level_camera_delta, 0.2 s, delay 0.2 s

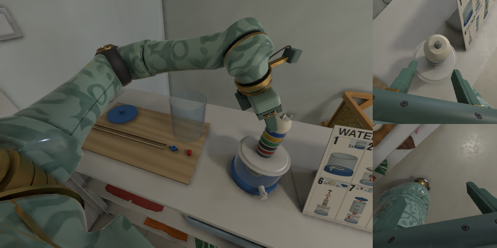R 437 599 -139, 0 100 0, 72 0 -69, 110. L 209 257 308, 53 84 12, 8 9 -99, 63. Base. Head 36 42. Camera 1335, 0 67 74, 100 0 0

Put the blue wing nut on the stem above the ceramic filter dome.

R500500500 L414556494531552523500 E499500
